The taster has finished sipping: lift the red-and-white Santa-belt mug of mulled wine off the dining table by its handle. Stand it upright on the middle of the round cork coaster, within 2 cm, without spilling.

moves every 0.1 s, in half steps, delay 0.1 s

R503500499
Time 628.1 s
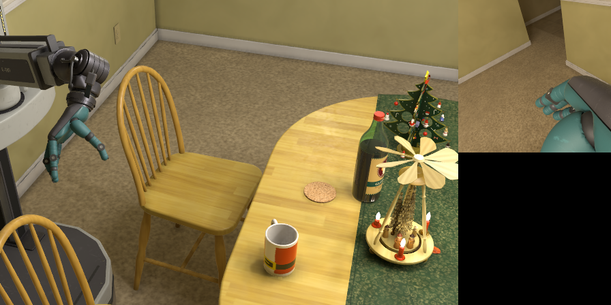C536 R423705522545565439412520458093t515490622i521603619m504605623r487605619l472601598e406677583

R503504499
R503514499e502514501
R502528501e498528499
R502538501e498538499
R503548499e500546500
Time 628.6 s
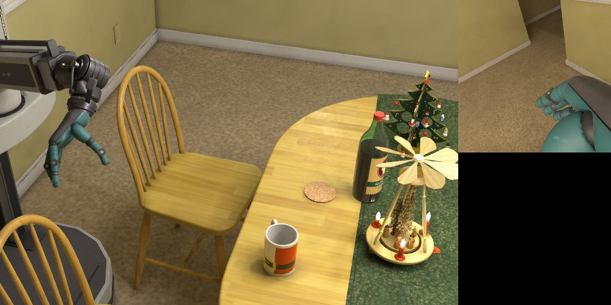C536 R423709522545565439412521458093t515490622i521603619m504605623r487605619l472601598e406680583

R503552499e500550500
R501548498e499546502
R501542498e500542500
R503540499e500540500
R502540501e500540500
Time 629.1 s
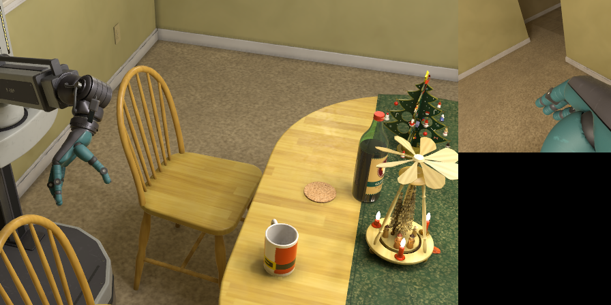C536 R423722522545565439412521458093t515490622i521603619m504605623r487605619l472601598e406693583

R502538501e500538500
R503534499e500534500
R503538499e501538498
R501536498e500536500
R501538498e500538500
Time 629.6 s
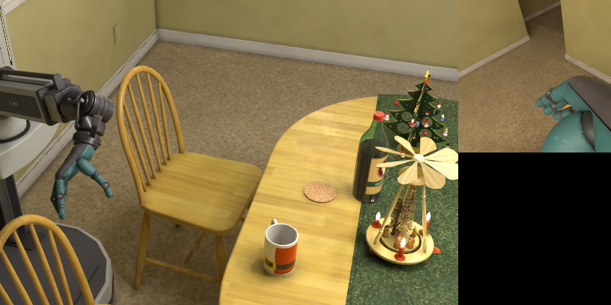C536 R423733522545565439412521458093t515490622i521603619m504605623r487605619l472601598e406703583

R502540501e500540500
R502536501e501536503
R503530499e500530500
R503520499e501522498
R501510498
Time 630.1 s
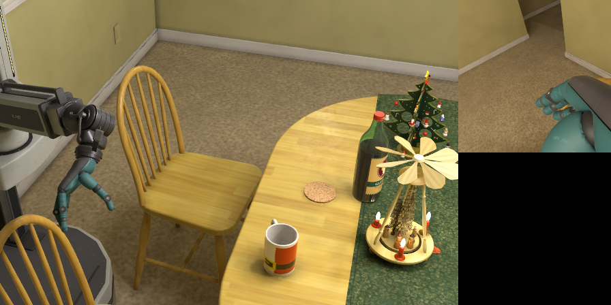C536 R423742522545565439412521457093t515490622i521603619m504605623r487605619l472601598e406713583

hold
hold
hold
hold
R517504507506500496500t500501500i500499501m500498500r500498500l500499501
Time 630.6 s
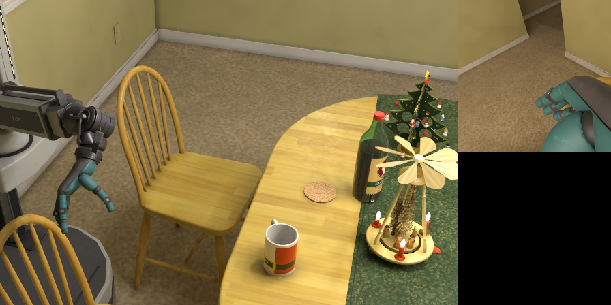C536 R423743522545565439412521457093t515490622i521603619m504605623r487605619l472601598e406714583

R535506515515502491500t500505500i500496502m500495500r500495500l500497502
R551508522521504487500t500508500i500492502m500492500r500492500l500494503
R563512525524502484500t500511500i500490503m500490500r500490500l500493504
R571516528528502481500t500511500i500490502m500489500r500489500l501492504
R575520532530504480500t500511500m500489500r500489500l501493503
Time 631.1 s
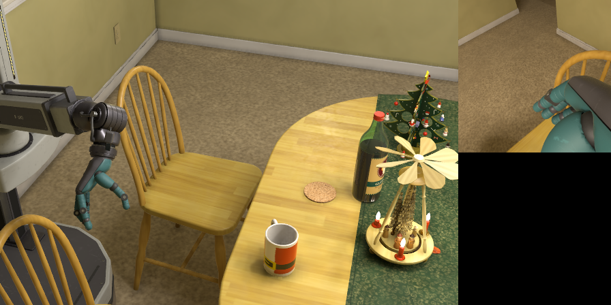C536 R435745528551569449414537464080t515500622i521594622m504596623r488595620l472595602e413711581

R578524536531504478500t500511500i500493501m500489500r500489500l501493503
R580526537531502478500t500509500i500492501m500489500r500489500l500492503
R580528537531502478500t500507500i500489501m500488500r500489500l500491503
R581530535531502478500t500505500i500489500m500489500r500489500l500490502
R581532535531502478500t500505500i500491500m500495500r500495500l500495501
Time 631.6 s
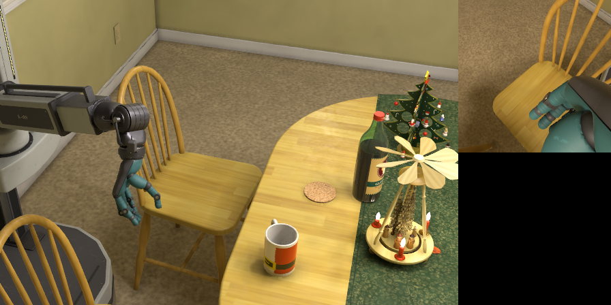C536 R457752539563570466423561482051t515514622i521581623m504578623r488578620l472582606e426708578

R578534536530502480500t500506500i500494500m500496500r500496500l500496501
R578536536531502478500t500507500i500496500l500497501
R578538536531502478500t500505499i500493499m500496499l500496501
R576538535531502478500t500497500i500499500m500499500l500499500
R575540532531502478500t500498500l500499500
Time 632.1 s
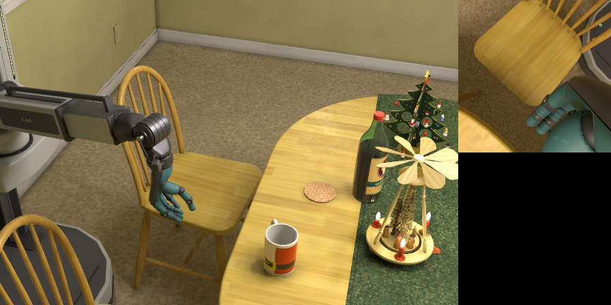C536 R479761549575564483436576504034t515522622i521570623m504571623r488573620l472575608e438713574

R572540531531502478500t500501500
R570542530531504478500t500504500
R568540529531504478500
R566540528531502478500
R562542527531502478500
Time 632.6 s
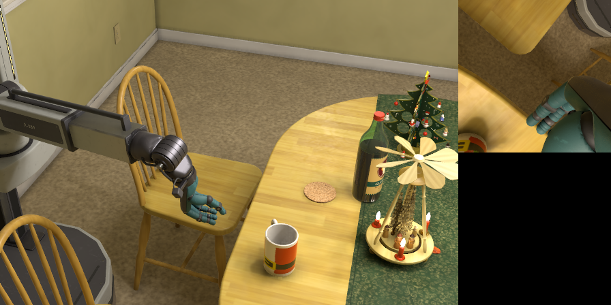C536 R498772558586551496452583529034t515523622i521572623m504572623r488572620l472574608e448724570

R561542524529502478500
R556540522526502481500
R549536519522502485500
R541530516513502490500
R534524512
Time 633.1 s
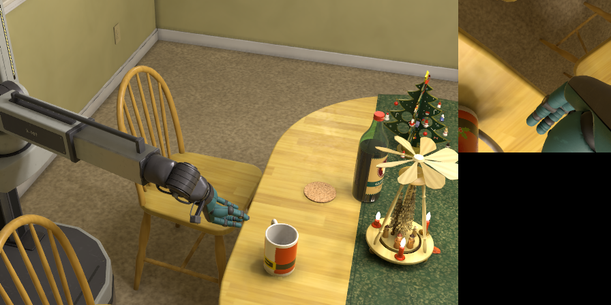C536 R514782565593537504466580549034t515523622i521572623m504572623r488572620l472574608e455739566

R518514508
hold
hold
hold
R507512494
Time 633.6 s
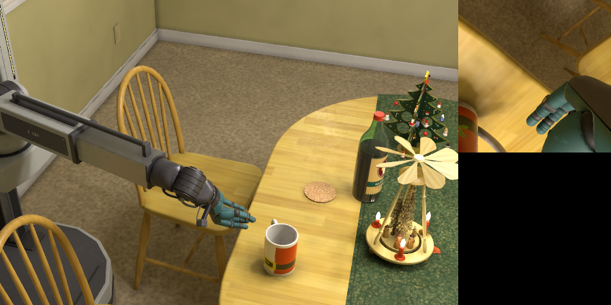C536 R517784567593536504467580550034t515523622i521572623m504572623r488572620l472574608e458742567

R515522491
R521528492
R525528491
R531526494
R534522497
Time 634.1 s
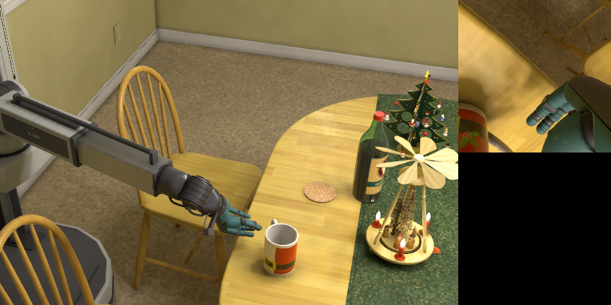C536 R522790565593536505467580550034t515523622i521572623m504572623r488572620l472574608e462747565

R535514500
R532508503
R531504504
R533502505t500502500i500497500m500498500r500497500l500497500
R531502504t500503499i500495499m500499499
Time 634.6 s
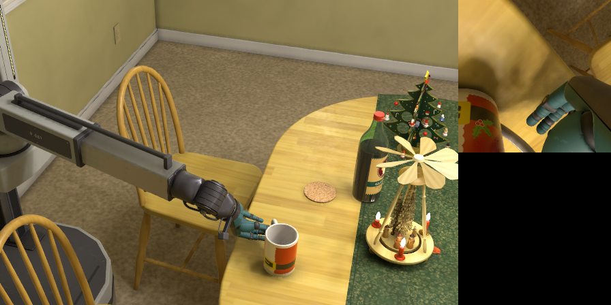C536 R531793565593536505467580550034t515523622i521572623m504572623r488572620l472574608e471750564

R524506504t501510498i500492499m500497499
R520512504t499500500i500499500m500499500
R520514504t500506499i500496500m500498500r500497500l500497500
R521514502t499498501i500501500m500500501
R521512502t500502501i500497500m500497500r500496500l500496500
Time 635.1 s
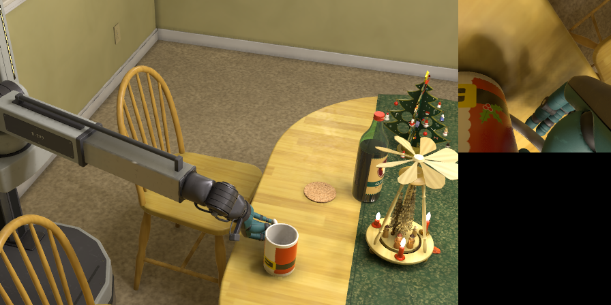C536 R538796567593536505467580550023t515529621i521566623m504569622r488568620l472570608e478752565

R513506501t500502501i500496500m500496500r500494500l500494500
R504500502t500504500m500495500r500494500l500494500
R502496501t500505500i500495499m500496500r500494500
R502492501t500504500i500496499m500496500r500494500l500496500
R502492501t500504500i500496499m500495500r500494500l500497500
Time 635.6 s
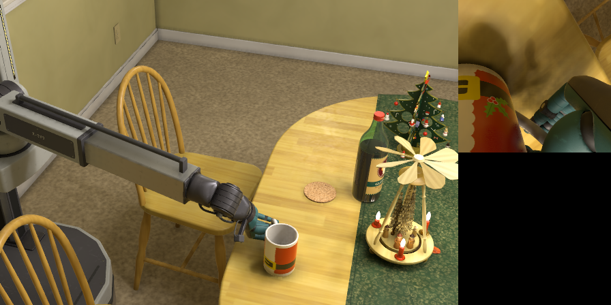C536 R540797567593536504467580550014t515533622i521560622m504563623r488560620l472563608e481753566

R501492503t500504500i500499500m500495500r500494500l500496500
R501494503t500504500i500501500m500495500r500494500l500496500
R502494501t500504500m500495500l500496500
R502494501t500504500i500498500m500495500l500496499
Rt499504500i500497499m500495500l501496499
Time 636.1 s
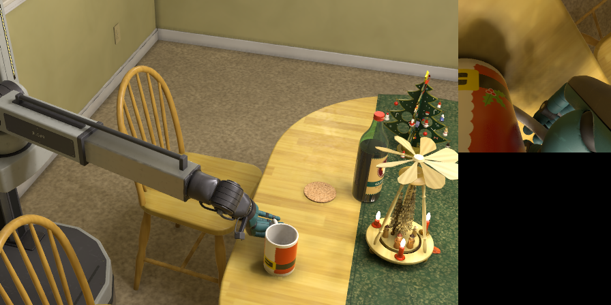C536 R540795567593536504467580550003t516539622i521559622m504556623r488552620l472557608e481752566

Rt499504500m500496500
R502498501t501511495i499495499m500498499r500501500l500499500
R500494500500500496500t503523487i499489496m500495496
R501488498500500489500t506532478i499482493m501492494
R501482498499500487500t504522486i499485494m501494496
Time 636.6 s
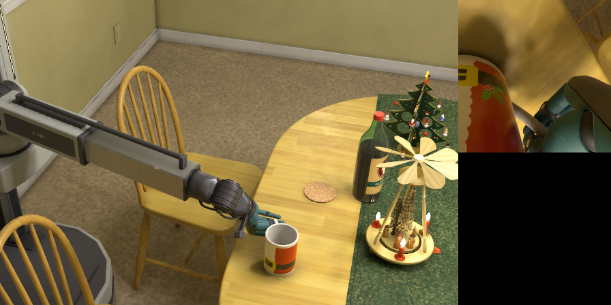C536 R541794568594533504469581550000t516548619i521557622m504551621r488552620l472554607e481751566

R503474499497500486500t503518489i498484494
R500466500498498488500t502519487i497481492m500496498
R500458500499500493500t503523484i499478491
R498454499497500497500t503523485m500495498
R498458499i501477491
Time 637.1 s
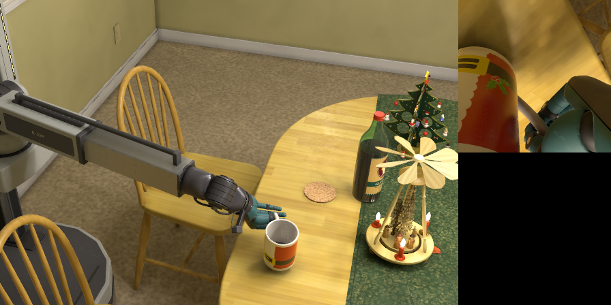C536 R541785568597524505477584550000t516550618i519558622m504548620r488552620l472554607e477748566

R500474500t503522485
hold
Rt503523485i498477490m500496498r500499500l500499500
hold
Ri498476490
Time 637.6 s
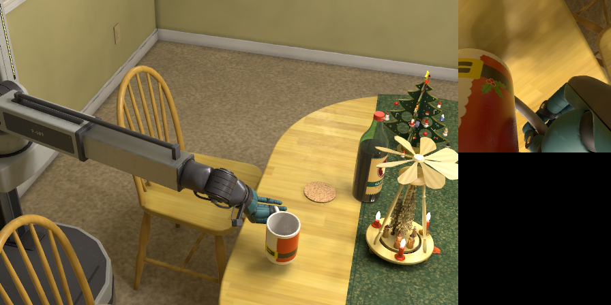C536 R541781568597524505477584549000t517551618i521558622m504546619r488552620l472553607e477744567

R502496510
R508496521497498501500t503522486
R515496537
R518494549497498501500r500499500
R523492562497496501500
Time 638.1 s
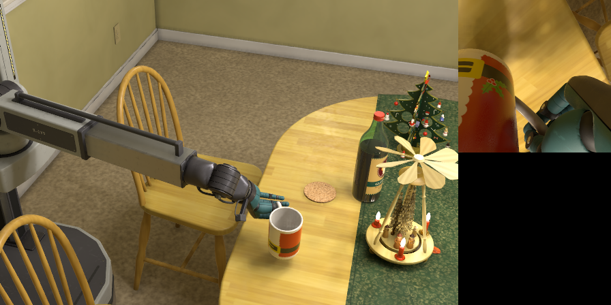C536 R544781574597524506476584549000t517551618i521559622m504545619r488551620l472553607e479743570

R527492570498494499500
R530494578498494499500
R531494581t502522487
R531494581498496499500
R531494581498494499500
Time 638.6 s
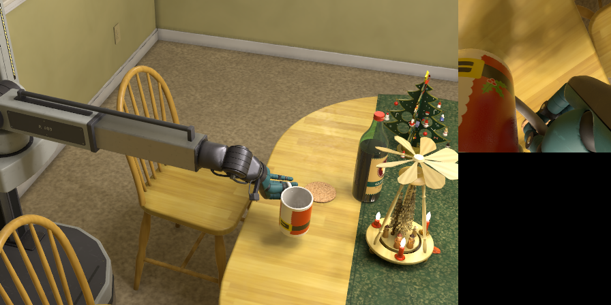C536 R552779594597524509474584548000t516551618i521559622m504545619r488550620l472553607e486742586

R532496583497494501500i499475489
R532498583497494501500i499474489
R531500581498494499500
R531500581498494499500
R531502581498494499500t502521487
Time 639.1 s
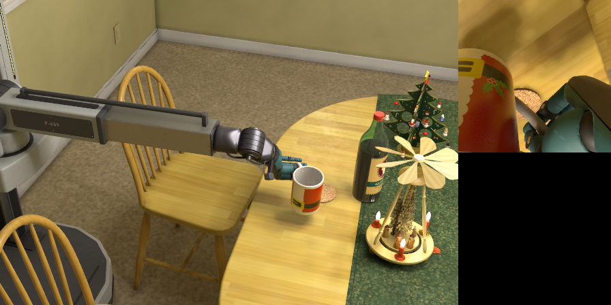C536 R561780618596524515472584546000t516551618i521559622m504545619r488550620l472553607e495742604

R529506580498494499500
R527508575500494500500m501497499l500499500
R525508567500494500500
R521510557
R518510545497496501500m500497498
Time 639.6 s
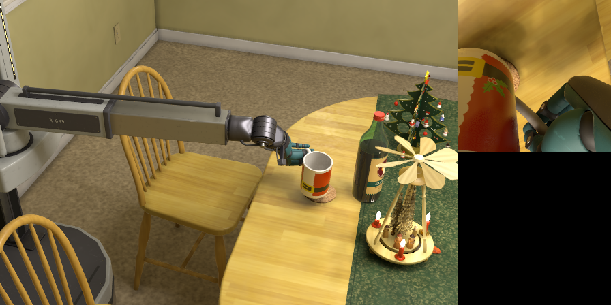C536 R569782638595524520470584545000t517551618i521559622m505545619r488550620l472552607e503744621

R512506533
R507504520498498499500
R502502510
Rt501520488
hold
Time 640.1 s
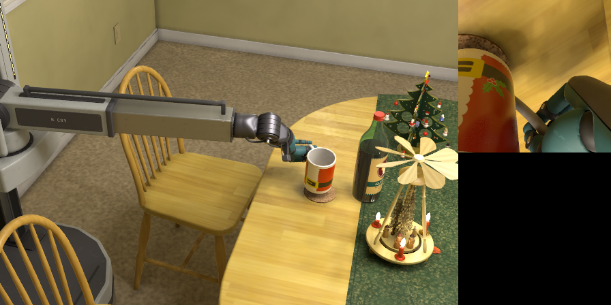C536 R571784645595524521469584544000t516551618i521559622m504545619r488550620l472552607e507746627

hold
hold
hold
R497494497
hold
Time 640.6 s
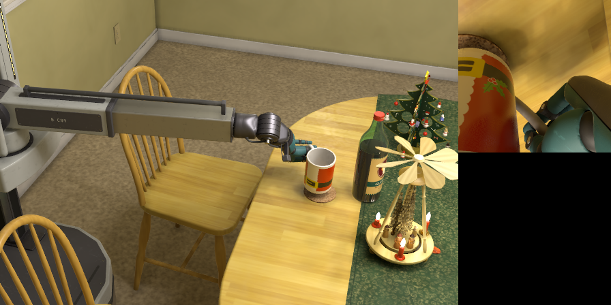C536 R571784645595524521469584544000t516551618i521558622m504545619r488550620l472552607e507746627

hold
Ri498473488
hold
R499498497
R500500496496500498500t501520489r500499500
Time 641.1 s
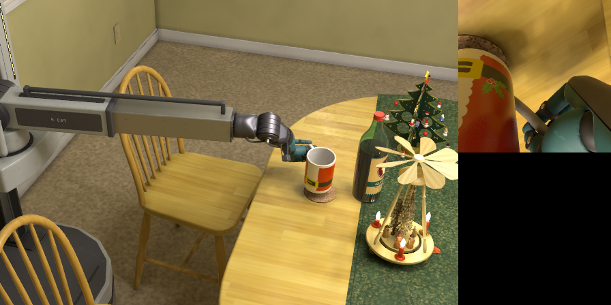C536 R571784645595524521469584544000t516551618i522558622m504545619r488550620l472552607e507746627

R501504494495500496500
R501508494495500496500
R502512494495500496500t501520488
R502514494497500497500
R502514496497500497500
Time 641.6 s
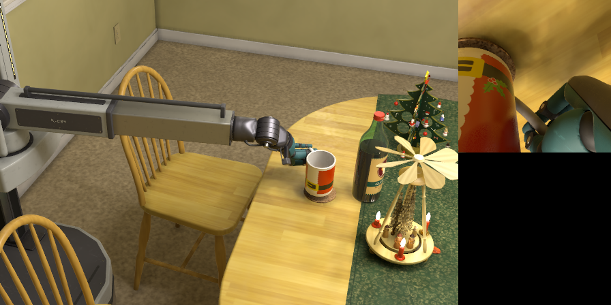C536 R572787644595522521471586543000t516551619i522558622m504545619r488549620l472552607e506749627

R500512500
R500510504496500498500
R503510508497500497500t501519489
R507510509
R508508508i497473488
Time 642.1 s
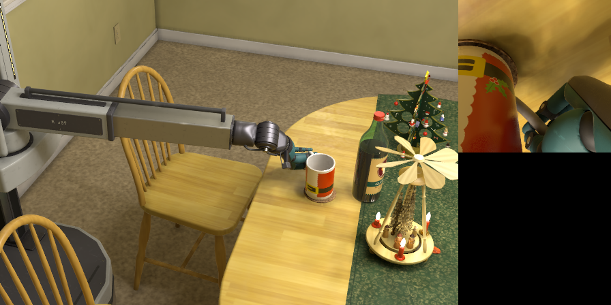C536 R573791645596519521474587542000t516551619i522558622m504545619r488549620l472552607e506753628

R506506507496500498500m501497499
hold
Rt502521488l500499500
Ri497473488m500496498r500499500
hold
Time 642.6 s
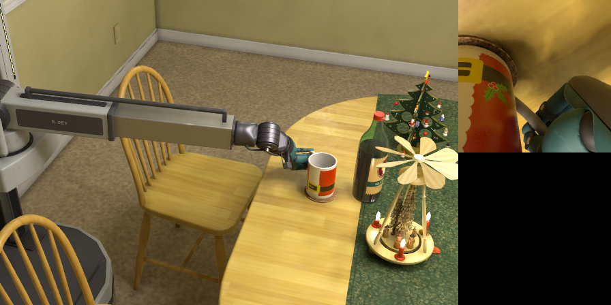C536 R574792647596519520474588541000t517550619i522557622m505544619r488549620l472551607e507755630

R501500498503500499500t501517491i498480491m500497498
Rt501506497i499493498m500500499
R499502497t501500500i501501500m500501500r500501500l500501500
R500504496t500499500m500501500r500502500
R502506496t500499500i501500500m500502501l500502500
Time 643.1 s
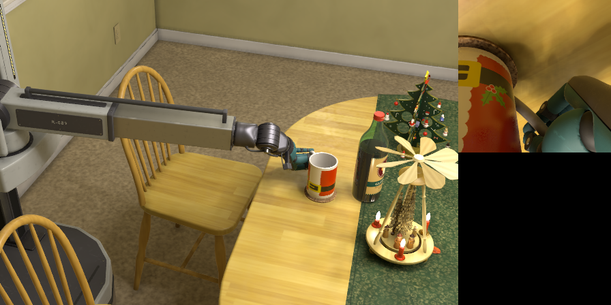C536 R574792646596519521474587542000t517549620i522559622m505544619r488549620l472551606e507755629

R502508494t500499500r500503500l500502500
R502510494t499497500i500502501m500504501r500504500l500504501
R501510494t499490501i500505501m500511502r500508500l499507501
R499508493t498481502i500507501m500517504r500511500l500513501
R491502492t497477503i499509501m500519504r500513500
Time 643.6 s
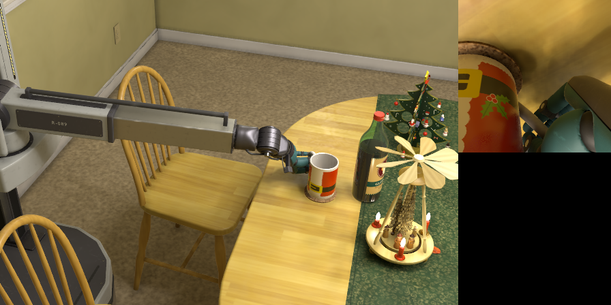C536 R574795645596519521474587542000t517544619i522562623m505551620r488556620l471557608e508757629

R482494492t498494502i499499500m499505502r500503500l501505500
R477490492t500499501i499499500m499503500r500502500l500505500
R478490491t500499500i499501499m499504499r500504500l500505500
R478492491t500493500i500507500m500509500r500508499l500507500
R477492492t500492500i500508500m500509500r500508499l501506499
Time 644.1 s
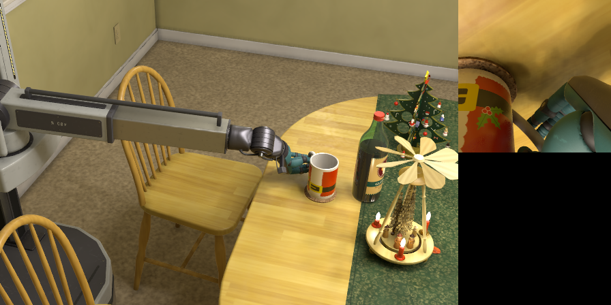C536 R569793643596518520474587542021t515530622i521567623m504565622r488566620l472569608e503756627

R470494489i500504499
R461496483t500501500i500498499m500499500r500499500l500500499
R456494481t500499500i500500499m500501500r500501500l500501500
R453490482t500496500i500504500m500504500r500505500l500504499
R450476481t500491500i500509500m500509500r500509500l500508499
